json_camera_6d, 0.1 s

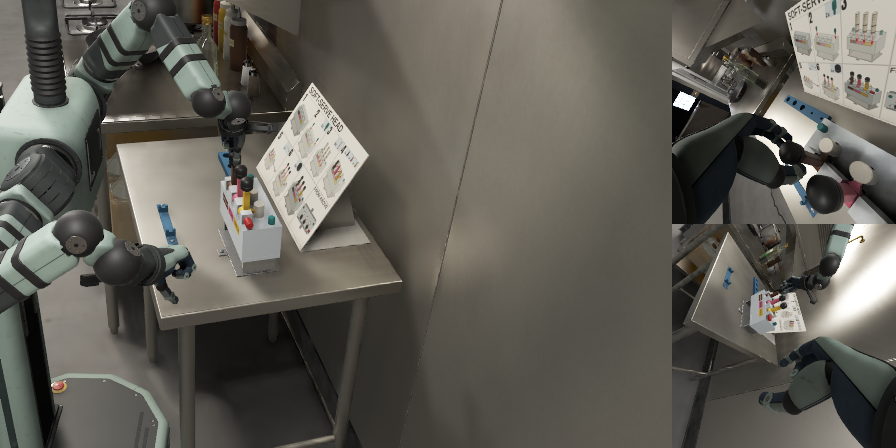R -271 106 1295, 23 68 69, 26 -73 63, 28, tips 13 11 104, 13 67 106, 5 37 62, -8 34 55. L -236 -157 1745, -10 82 56, 19 57 -80, 33, tips 13 -17 104, 20 -63 105, 5 -62 105, -9 -34 55. Base. Camera 1954, 10 -82 -56
{"right": {"position": [-0.271, 0.106, 1.295], "rotation": [-0.938, -0.035, 0.346, 0.261, -0.728, 0.633], "gripper": 0.028, "thumb": [0.013, 0.011, 0.104], "index": [0.013, 0.067, 0.106], "middle": [0.005, 0.037, 0.062], "ring": [-0.008, 0.034, 0.055]}, "left": {"position": [-0.236, -0.157, 1.745], "rotation": [0.977, -0.029, 0.213, 0.192, 0.569, -0.800], "gripper": 0.033, "thumb": [0.013, -0.017, 0.104], "index": [0.020, -0.063, 0.105], "middle": [0.005, -0.062, 0.105], "ring": [-0.009, -0.034, 0.055]}, "base": [0.000, 0.000, 0.000]}

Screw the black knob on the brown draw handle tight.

{"right": {"position": [-0.272, 0.105, 1.295], "rotation": [-0.938, -0.035, 0.346, 0.261, -0.729, 0.633], "gripper": 0.029, "thumb": [0.012, 0.011, 0.104], "index": [0.013, 0.067, 0.105], "middle": [0.005, 0.037, 0.061], "ring": [-0.008, 0.034, 0.055]}, "left": {"position": [-0.237, -0.157, 1.747], "rotation": [0.973, -0.038, 0.228, 0.209, 0.569, -0.795], "gripper": 0.033, "thumb": [0.013, -0.017, 0.104], "index": [0.020, -0.063, 0.105], "middle": [0.005, -0.063, 0.105], "ring": [-0.009, -0.034, 0.055]}, "base": [0.000, 0.000, 0.000]}
